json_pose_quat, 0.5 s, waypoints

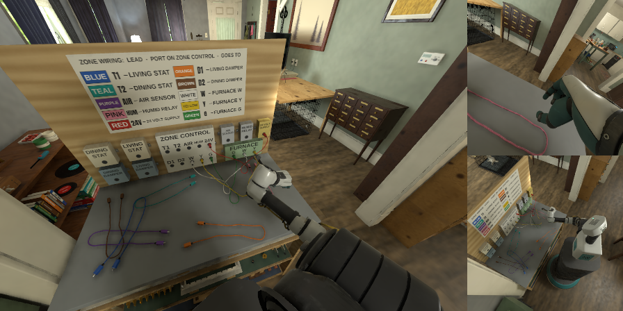R 337 -553 947, 18 -23 -96, -32 -93 17, 17, tips 14 25 124, 15 70 125, 6 43 74, -10 40 66, -22 39 59. Base. Head -38 39. Camera 59 -58 1554, 61 -47 -63, -61 -79 0
{"arm": {"position": [0.337, -0.553, 0.947], "rotation": [0.104, 0.977, -0.153, 0.106], "gripper": 0.017, "thumb": [0.014, 0.025, 0.124], "index": [0.015, 0.070, 0.125], "middle": [0.006, 0.043, 0.074], "ring": [-0.010, 0.040, 0.066], "little": [-0.022, 0.039, 0.059]}, "base": [0.000, 0.000, 0.000], "head": [-0.657, 0.682]}

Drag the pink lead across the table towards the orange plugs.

{"arm": {"position": [0.323, -0.473, 0.898], "rotation": [0.001, 0.998, -0.065, 0.001], "thumb": [0.015, 0.024, 0.124], "ring": [-0.010, 0.040, 0.065], "little": [-0.021, 0.039, 0.059]}, "base": [0.000, 0.000, -0.001], "head": [-0.658, 0.682]}
